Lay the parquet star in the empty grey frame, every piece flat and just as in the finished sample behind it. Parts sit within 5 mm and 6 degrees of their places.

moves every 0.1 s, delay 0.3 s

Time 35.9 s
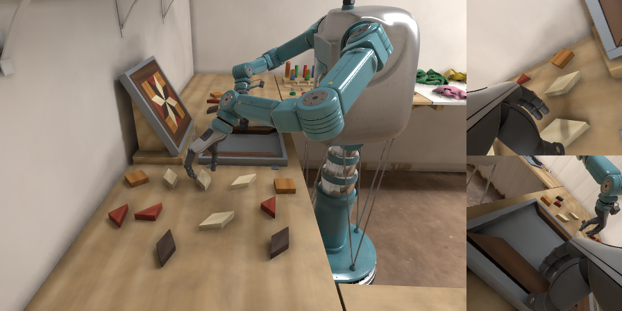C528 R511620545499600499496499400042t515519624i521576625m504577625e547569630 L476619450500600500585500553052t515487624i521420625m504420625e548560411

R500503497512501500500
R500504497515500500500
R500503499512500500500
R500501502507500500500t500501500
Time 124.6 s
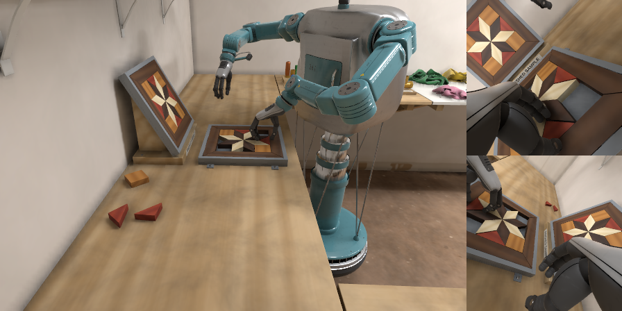C528 R489595571500600500455500411044t515517624i521576625m504576625e523542661 L529620515500600499600500490039t515480624i521428625m504425625e579563444

L500483500501500500500
L500489500t501502500
hold
hold
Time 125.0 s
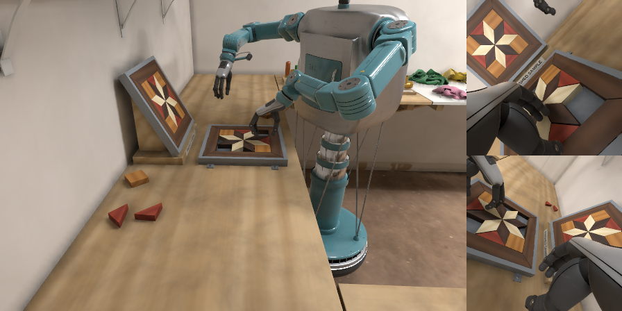C528 R489595571500600500455500411044t515517624i521576625m504576625e523542661 L529615515500600499600500490048t514484624i521423625m504421625e578560443

hold
B500501498
B500505491
B500510482
L500500499 B501515473
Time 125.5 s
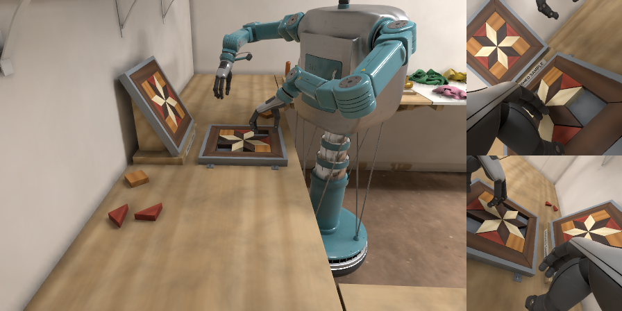C528 R489595571500600500455500411044t515517624i521576625m504576625e523542661 L529613515500600500600500490050t515485624i521421625m504420625e578559443

B501520464
B501525456
B501529449
B502533442
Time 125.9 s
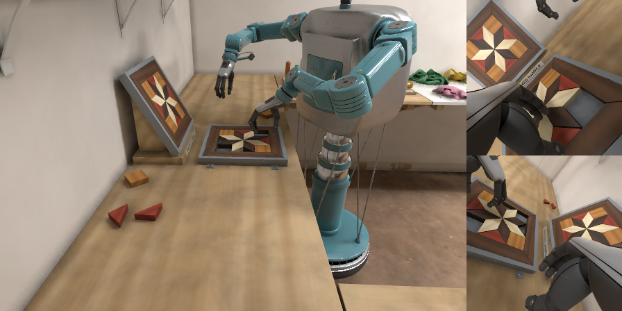C528 R491595574500600500450500413044t515517624i521576625m504576625e530542662 L529613515500600500599500485050t515485624i521421625m504420625e574559441

B503536436
B503539430
B503541426
B503542424
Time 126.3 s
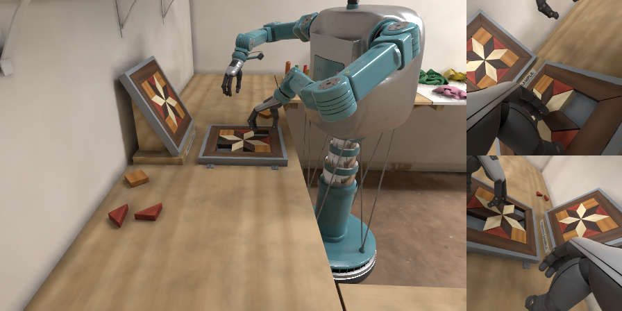C528 R500595581499600500437499422044t515517624i521576625m504576625e552542662 L528613517500600500595500470050t515485624i521421625m504420625e562559437

B503543422
B504544421
B504544421
B503543422
